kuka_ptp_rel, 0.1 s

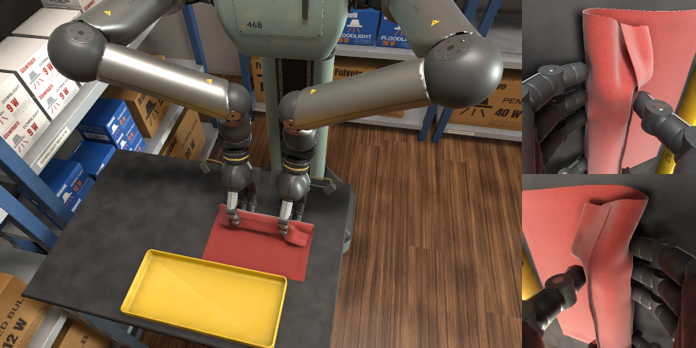R joints 96 13 -121 124 -67 -35 20, 441 -52 32, 42 4 -91, -91 4 -41, 36, tips 0 -28 145, 23 24 147, 0 26 147, -23 25 147. L joints 98 18 -124 126 -61 -37 9, 446 67 32, 42 -8 -90, 91 -4 42, 35, tips 0 28 146, 23 -25 147, 0 -25 147, -23 -26 147. Torso joints 701. Base. Camera 877 170 796, -58 -20 -79, -23 97 -8

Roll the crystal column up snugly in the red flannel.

R: PTP_REL {A1 -0.06, A2 0.07, A3 -0.03, A4 -0.24, A5 0.20, A6 0.04, A7 -0.35}
R: GRIP(20.6)
R: SET_thumb({thumb_x 0.0, thumb_y 3.1, thumb_z -0.8})
R: SET_index({index_x 0.0, index_y -1.6, index_z -0.3})
R: SET_middle({middle_x 0.0, middle_y -1.4, middle_z -0.4})
R: SET_ring({ring_x 0.0, ring_y -2.0, ring_z -0.3})
L: PTP_REL {A1 -0.13, A2 0.02, A3 -0.03, A4 -0.35, A5 0.24, A6 0.05, A7 -0.40}
L: GRIP(19.7)
L: SET_thumb({thumb_x 0.0, thumb_y -14.5, thumb_z -5.4})
L: SET_index({index_x 0.0, index_y 8.8, index_z -2.0})
L: SET_middle({middle_x 0.0, middle_y 8.9, middle_z -1.9})
L: SET_ring({ring_x 0.0, ring_y 8.7, ring_z -1.9})
